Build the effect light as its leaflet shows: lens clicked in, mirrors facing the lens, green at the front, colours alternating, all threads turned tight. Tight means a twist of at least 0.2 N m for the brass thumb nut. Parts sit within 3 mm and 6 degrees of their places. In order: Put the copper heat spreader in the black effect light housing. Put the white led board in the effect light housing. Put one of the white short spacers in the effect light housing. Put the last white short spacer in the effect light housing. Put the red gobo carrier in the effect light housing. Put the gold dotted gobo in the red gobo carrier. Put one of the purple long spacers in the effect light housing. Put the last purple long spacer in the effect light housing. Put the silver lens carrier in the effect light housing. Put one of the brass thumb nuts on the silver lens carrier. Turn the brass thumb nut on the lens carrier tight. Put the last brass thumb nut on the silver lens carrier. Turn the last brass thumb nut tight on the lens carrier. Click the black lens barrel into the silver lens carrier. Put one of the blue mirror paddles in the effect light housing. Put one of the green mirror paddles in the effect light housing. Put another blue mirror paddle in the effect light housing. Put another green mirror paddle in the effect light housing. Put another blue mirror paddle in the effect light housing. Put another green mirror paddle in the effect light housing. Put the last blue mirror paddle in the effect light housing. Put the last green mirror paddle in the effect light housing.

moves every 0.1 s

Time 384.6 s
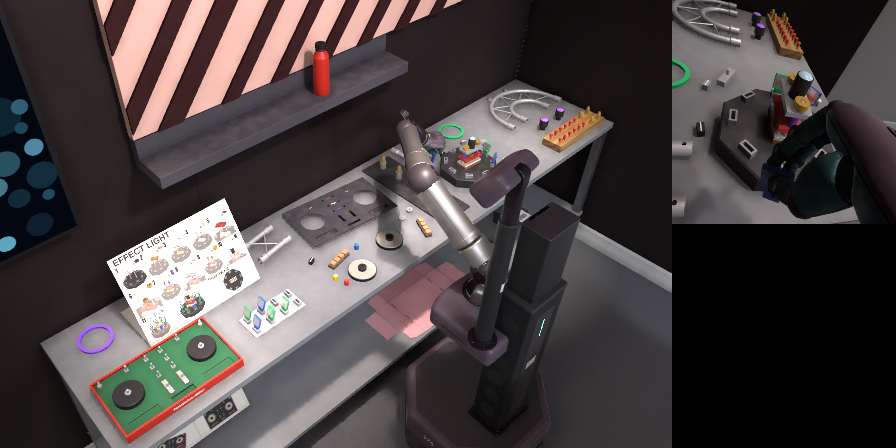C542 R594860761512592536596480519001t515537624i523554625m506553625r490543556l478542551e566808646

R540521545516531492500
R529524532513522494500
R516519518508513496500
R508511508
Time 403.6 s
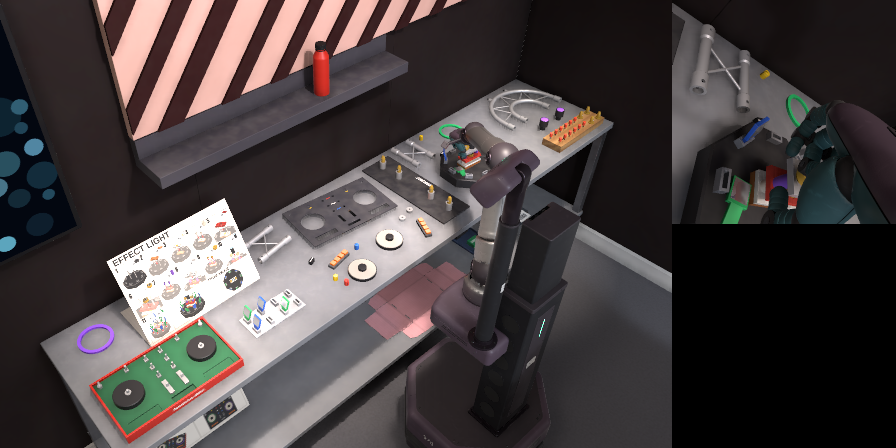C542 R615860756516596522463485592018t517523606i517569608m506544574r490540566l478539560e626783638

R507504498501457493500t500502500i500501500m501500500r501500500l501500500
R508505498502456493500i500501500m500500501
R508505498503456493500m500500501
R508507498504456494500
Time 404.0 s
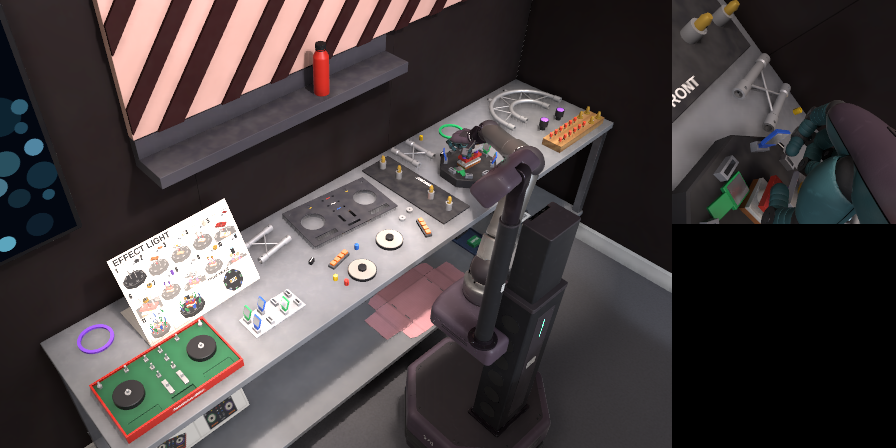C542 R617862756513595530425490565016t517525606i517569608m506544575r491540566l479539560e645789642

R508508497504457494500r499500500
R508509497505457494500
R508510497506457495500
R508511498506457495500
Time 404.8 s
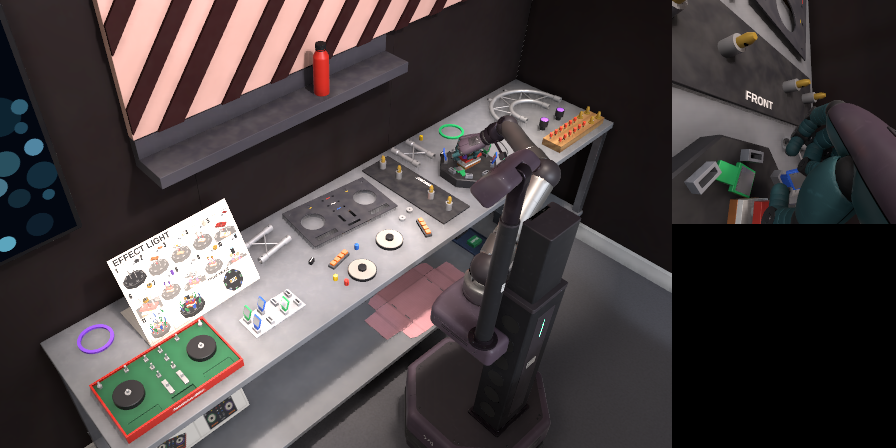C542 R621870756488589543403498477016t517525606i517569608m506544575r490540566l479539560e664812656

R504523498504479499500
R502516498502488499500
R501508499501494500500
hold
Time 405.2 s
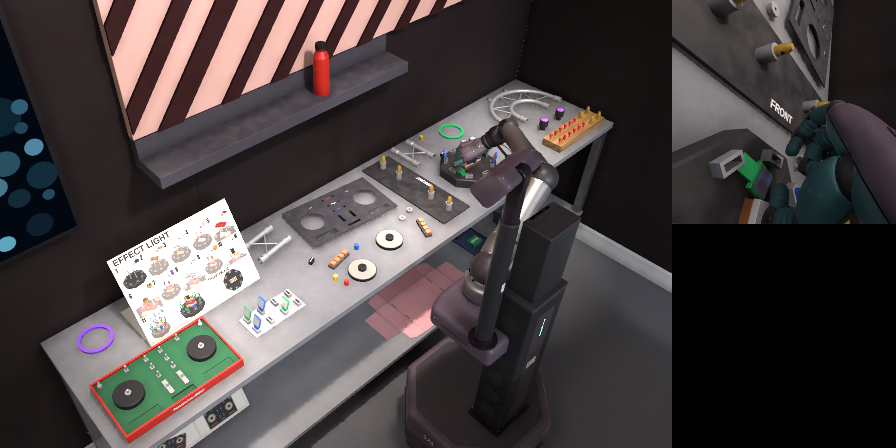C542 R622875756481588544408500460016t517525606i517569608m506544575r490540566l479539560e665818660

hold
hold
hold
R500510499
R501521499
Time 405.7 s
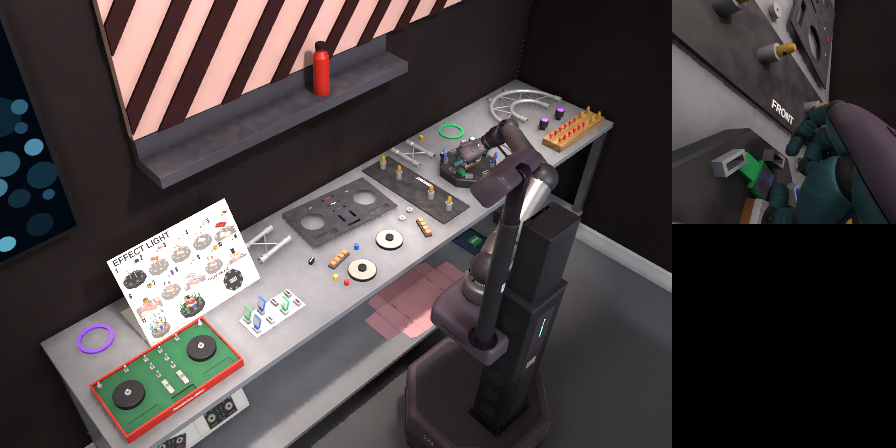C542 R622876756480588544409500459016t517525606i517569608m506544575r490540566l479539560e665819661

R501529499
R501529499e508514503
R500521498
hold
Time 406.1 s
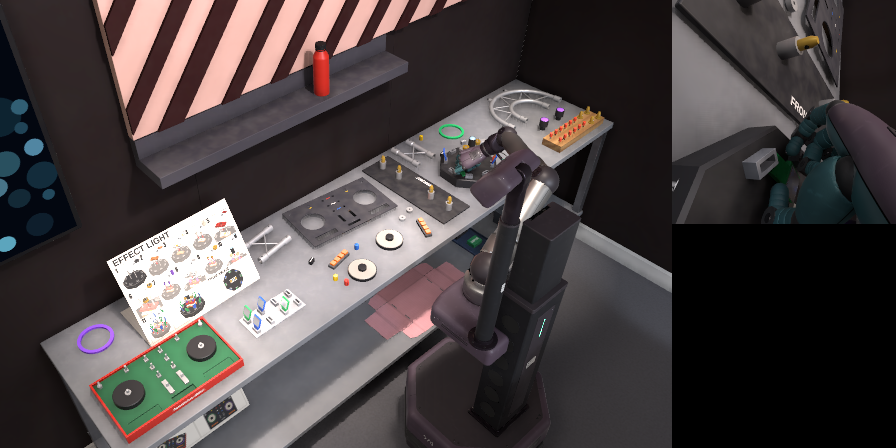C542 R622885756480588543409500459016t517525606i517569608m506544575r490540566l479539560e667823662

hold
hold
Rt501506500i501495500
Rt501507500i500497500
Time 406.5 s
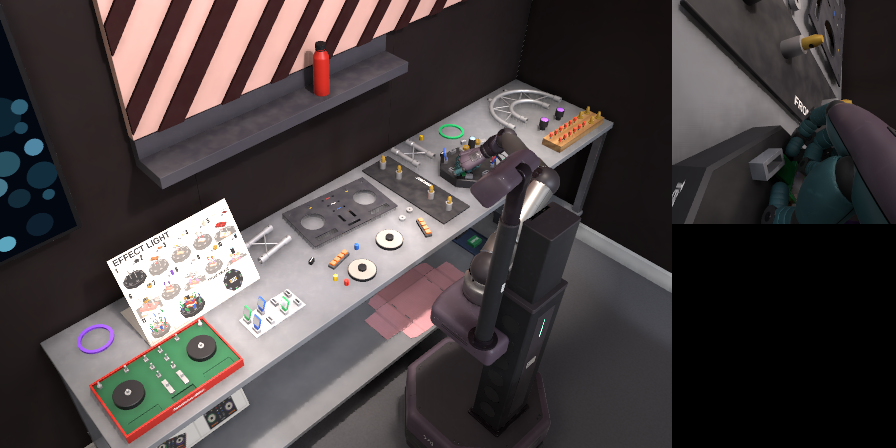C542 R622886755480588544409500459012t517528606i518567607m506544575r490540566l479539560e667823662

Rt500503499i500497499m500500498r500501498l500500499
Rt500502499i500497499m500500497r500500497l500500497
Rm500500497l501500497
R500500499m500500497r500500497
Rt501502499i500497500m500500497r500500497l501501497
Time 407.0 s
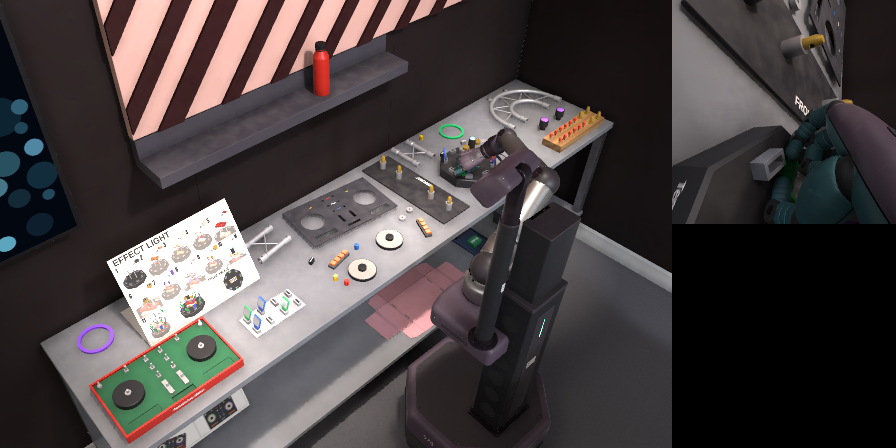C542 R622886755480588544409500459008t517531605i518564606m506544570r490540563l479539557e667823662

Rt501503499m500500497
Rm500500497r500500497l500500498
Rt500503500i500497500m500500497r500501497l500500498
Rm500500497l500500498
R500499499t500503499i500496499m500500497r500501498l500501498
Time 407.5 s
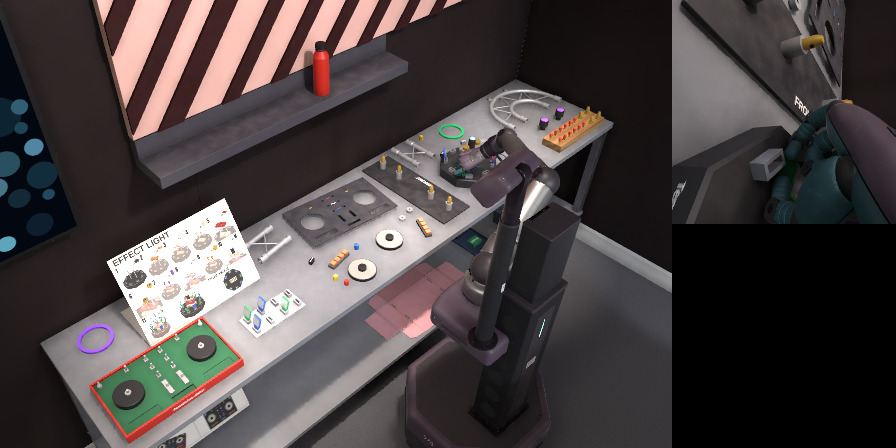C542 R622886755480588544409500459007t517532606i518563607m506544566r490541558l479540553e667823662

R500496499t501504499i501496499m500500497r500501498
R500493499m500501498l500501499
R500489499t500503499r500501499l500501499
R499486499t500502499i500498499m500501501l500501500
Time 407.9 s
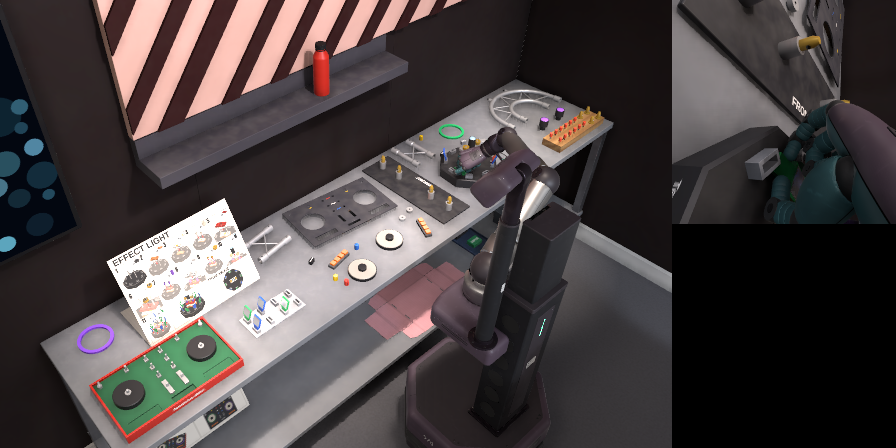C542 R622884755480588544409500459007t517532606i518563607m506545563r490542557l478541552e667822662

R500484499t500501499m500500502r500501501l500500501
R500481499m500499503r500500502l501499502
R500478499m500499503r500500503l501499502
R500476499
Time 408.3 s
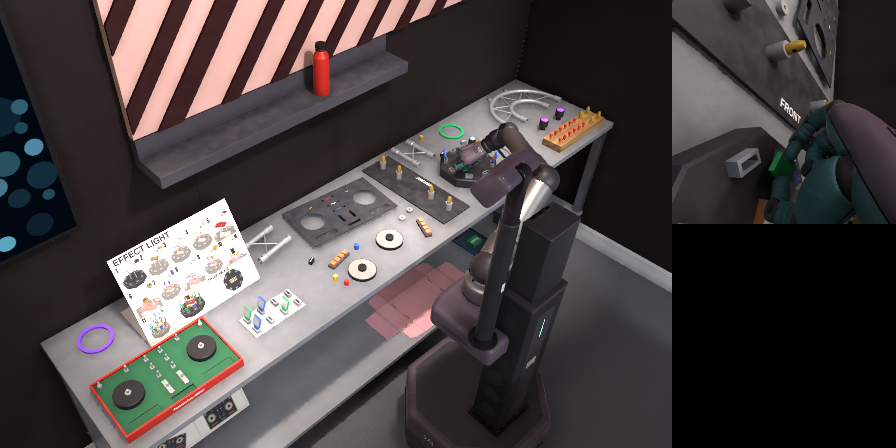C542 R622879755480588544409500459007t518531606i518563607m506544567r490542559l479540554e666820661

R500474499
R500474499
R500479499
hold
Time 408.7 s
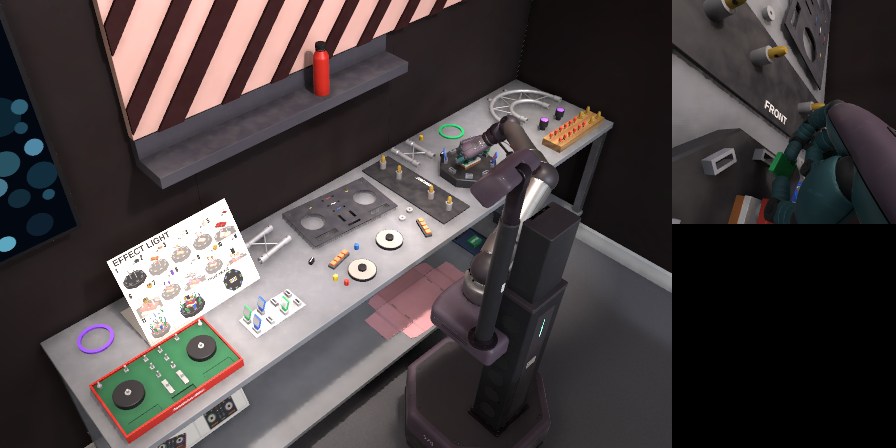C542 R622872755480588544409500459007t518531606i518563607m506544567r490542560l479540554e665818660

hold
hold
hold
hold
R499488499
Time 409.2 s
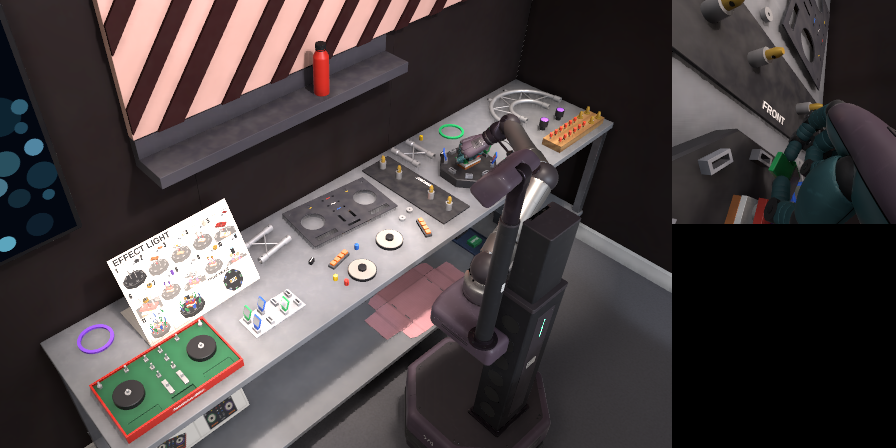C542 R622871756480588544409500459007t518531606i518563607m506544567r490542560l479540554e665817660

R495478497499502499500
R480475489496510498500
R461478479492519497500
R444485468489529497500
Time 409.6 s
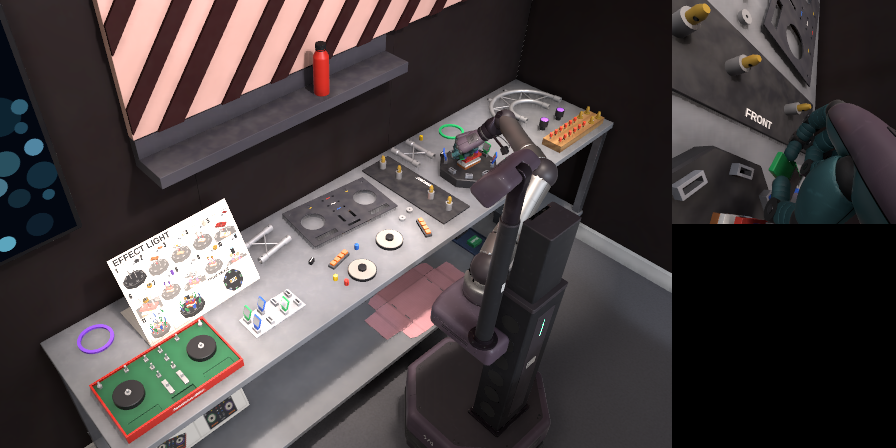C542 R615864752487590541405500470007t518531606i518563607m506544567r490542560l479540554e662811657

R435489458487535498500
R432493450488539499500
R432496445489541500500t500502499
R434499441491542501500t500503499r500500499
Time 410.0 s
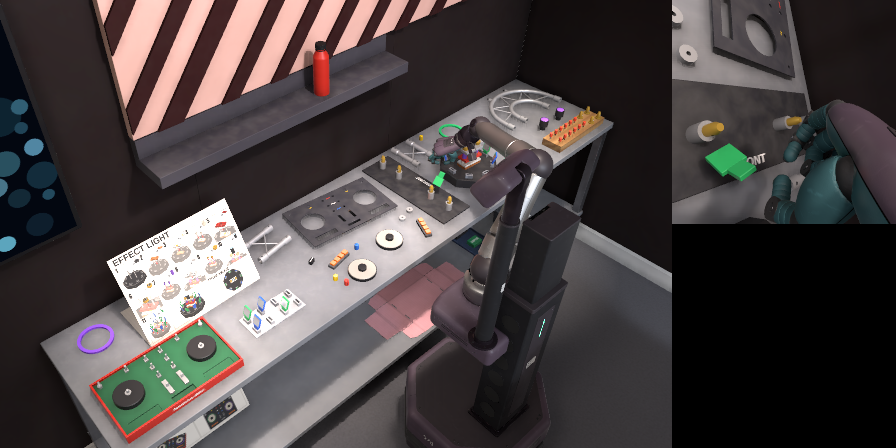C542 R595862737504595530401501511005t518533605i518561606m506544567r490542560l479540554e651793643

R437500438493542502500t500503499i500498500m500501499l500500499
R441502436496542502500t500503501i500497501m500500507r500498506l500499506
R445503435498541502500i500497502
R453503439499537501500t500498501i500501501
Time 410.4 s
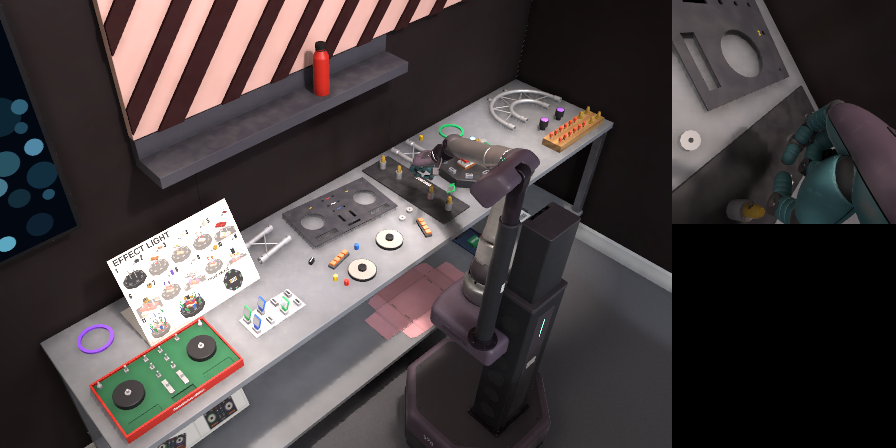C542 R576863717515597521415501553000t518536606i518559608m506543573r490540565l479539559e630778624

R460502445500532501500t500501499i500498499m500500501r500500501l501500500
R468501454501526501500t500498500i500499499m500500501r500500501l501500500
R479501469501518501500t500501499i500496499m500500499r500501499l500500499
Rt501503499i501496499m500500497r500500497l500500497
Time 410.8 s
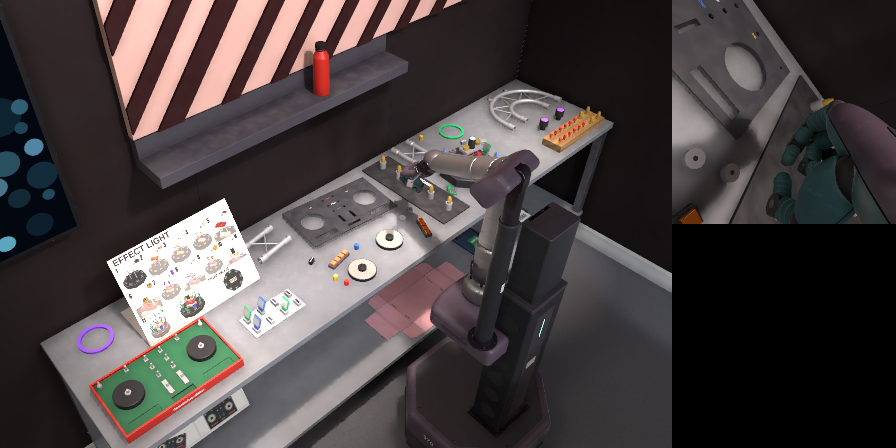C542 R567864703519597517432501574000t518535605i519557607m506543573r490540565l479539559e619774609

hold
Rt500499501i500501501m500500502r500500502l500500501
Rt500501500i500499500m500500502r500500502l500500502
Rt499499502i499502502m500500502
Ri499501501m500500501r500500501l500500501
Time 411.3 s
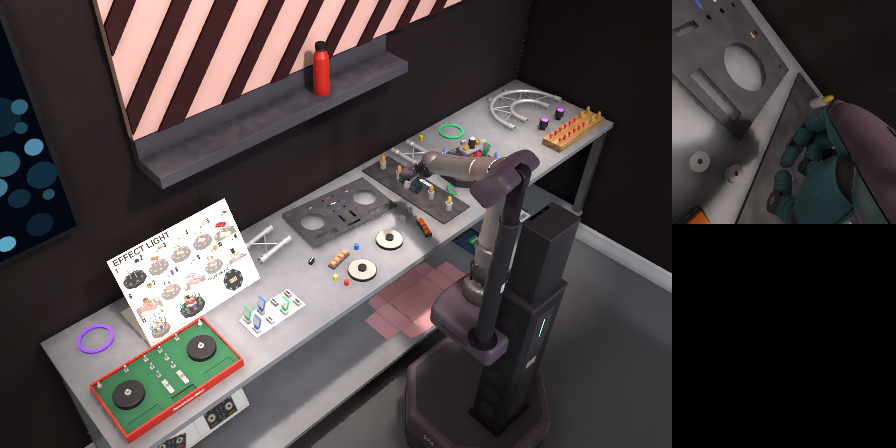C542 R566864703519597516434500575000t518537605i519556607m507543573r491540565l479539559e619774608

R496497498500499500500t499488501i498513501
R486491495500497501500t499483500i498519499
R471486489500494501500t499484500i498516499
R453485482500490502500t499490501
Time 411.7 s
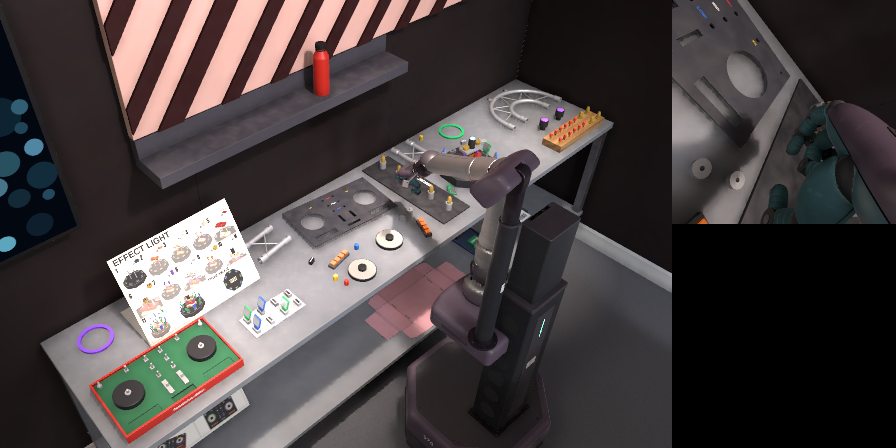C542 R563862702518597517432500574021t517522606i517573607m507543574r491540566l479539559e618774608

R439487474500487502500t500496500
R430491467500485502500t500499500
R426494462500483502500
R425496457500482502500
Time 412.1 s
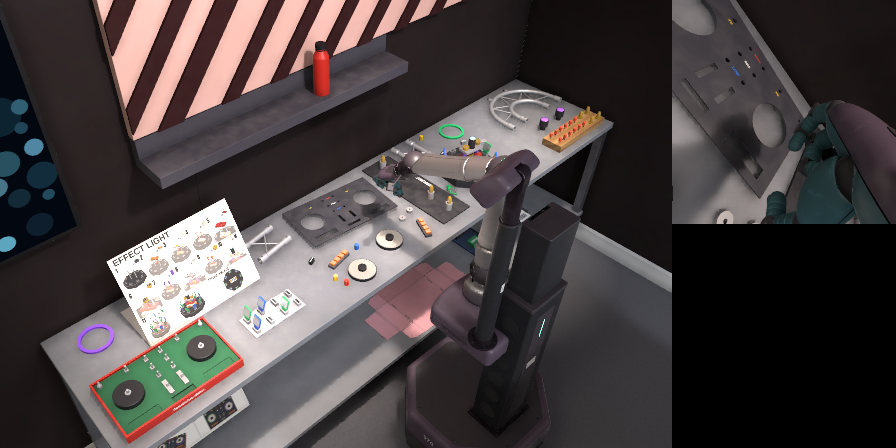C542 R542859693514597519422499563026t516518607i516575607m507543574r491540566l479539559e617774611

R426498454500482502500
R428499450500482502500
R430501448501482502500
R432502444502482501500
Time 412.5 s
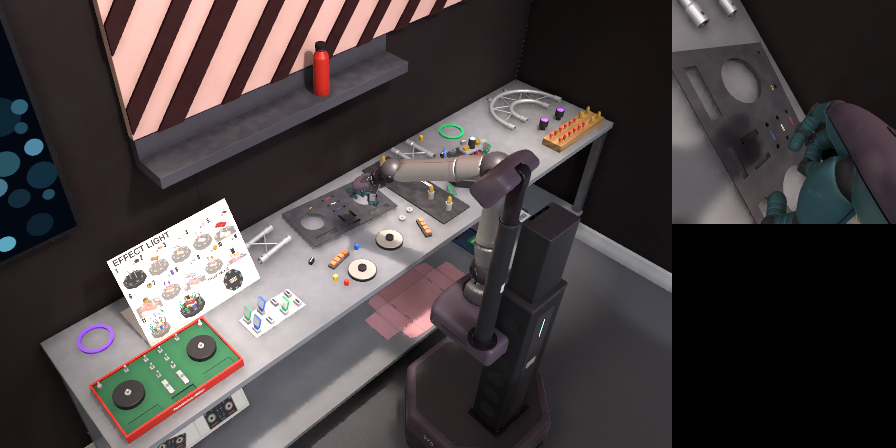C542 R519859678509597522411498546026t516518607i516575607m507543574r491540566l479539559e613776617

R434503442503482501500e475507520
R436504439505482500500e471508517
R439505437506482501500e468509513
R441506434508482501500e464509507
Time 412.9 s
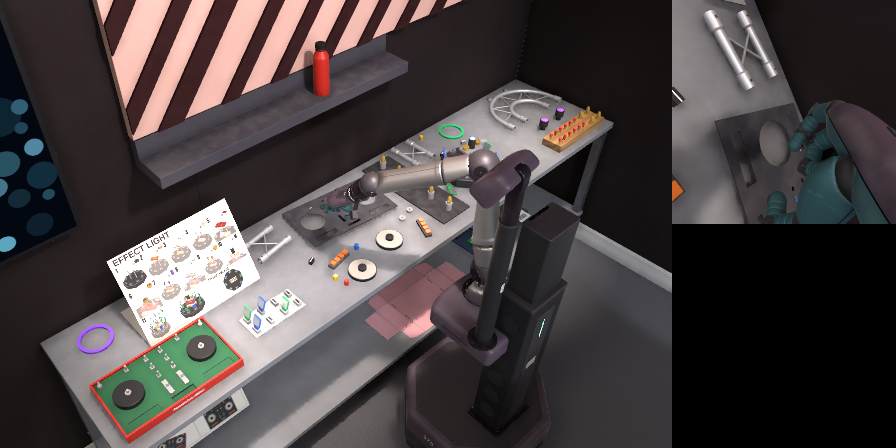C542 R498860660504596527404496528026t516518607i516575607m507543574r491540566l479539559e604778623

R445507432510482501500
R447508429513482502500
R450510427515482503500
R453512425518482504500
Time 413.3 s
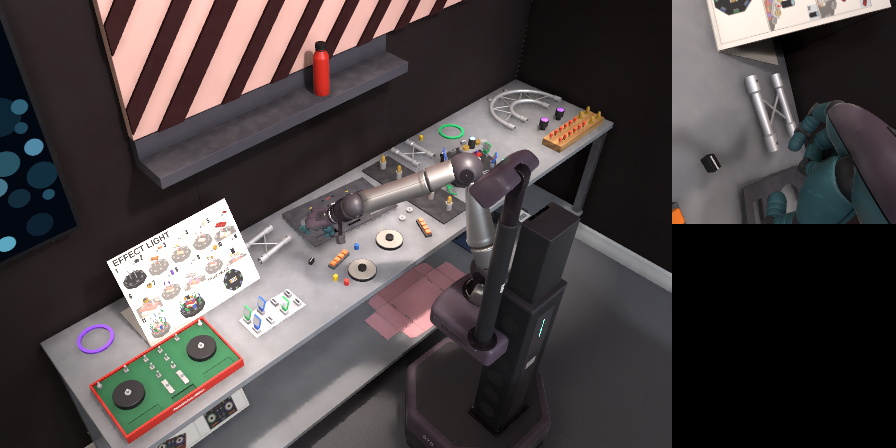C542 R480863639497592539401493508026t516518607i516575607m507543574r491540566l479539559e591781622

R458514424520483505500e456513479
R463516425522484506500
R470518433521486507500
R478519446518489507500
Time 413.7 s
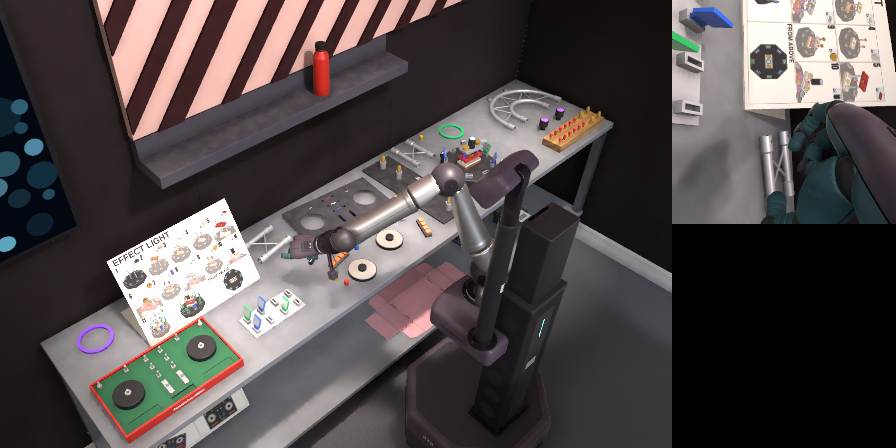C542 R467868617485581557401489489026t516518607i516575607m507543574r491540566l479539559e578785615

R486516463514492506500
R493511479
R498505490
hold
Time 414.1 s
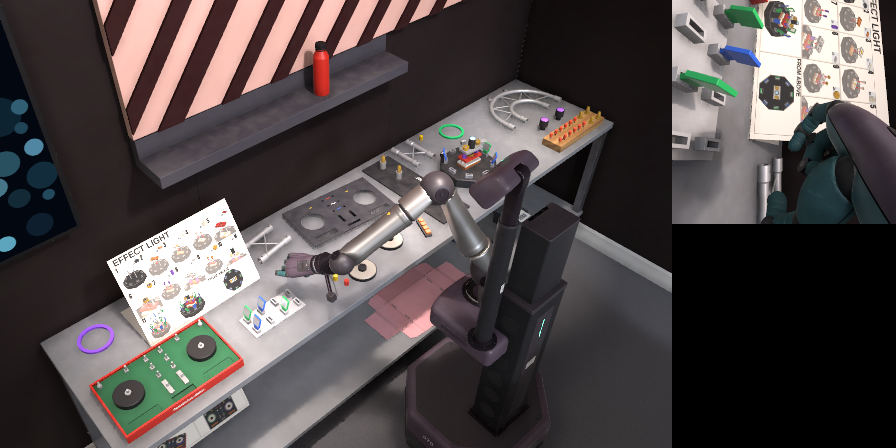C542 R463872608477573565403486481026t516518607i516575607m507543574r491540566l479539559e572788610

hold
hold
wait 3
R502499501
hold
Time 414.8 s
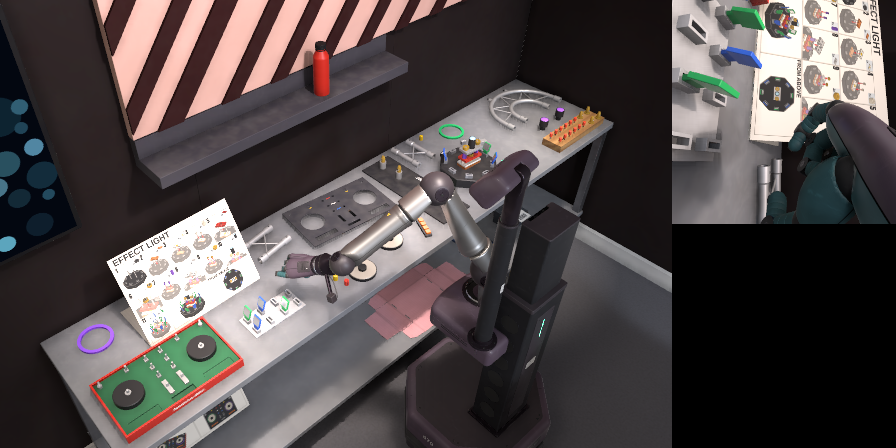C542 R463872608476572565403486481026t516518607i516575607m507543574r491540566l479539559e571788610

hold
hold
hold
B500499500
B500495500
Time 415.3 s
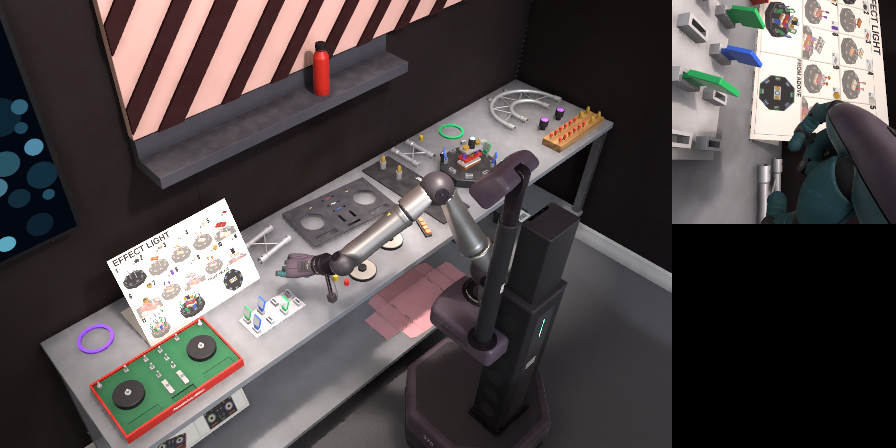C542 R464872608476572565403486481026t516518607i516575607m507543574r491540566l479539559e572788610

B500490500
B500483500
B500477500
B501471500
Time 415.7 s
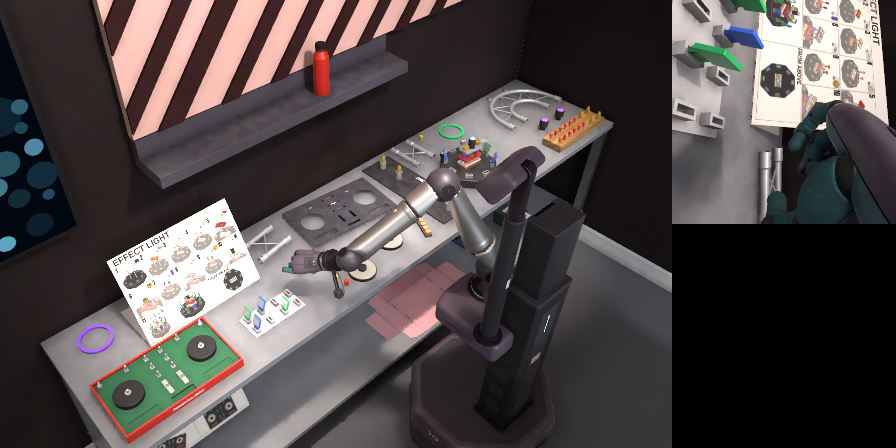C542 R470872613476572565403486481026t516518607i516575607m507543574r491540566l479539559e577788615

B501466500
B501461500
B500456500
B500452499
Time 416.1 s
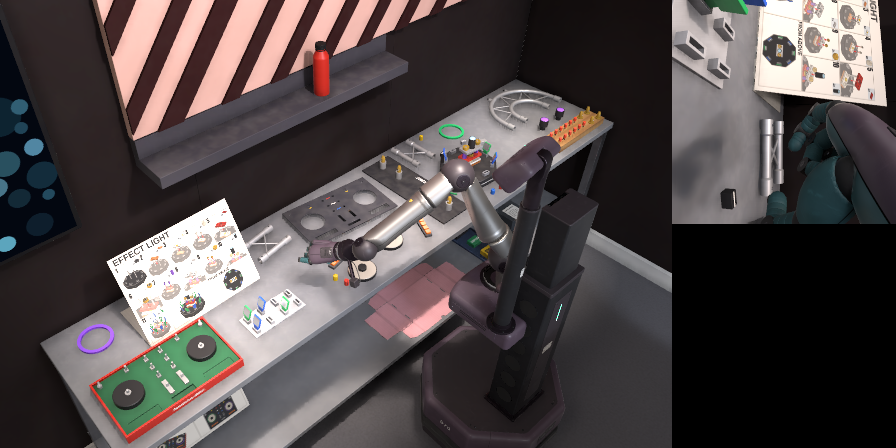C542 R483872625476572565403486481026t516518607i516575607m507543574r491540566l479539559e589788626

B501447499
B501443500
B501439500
B501436500
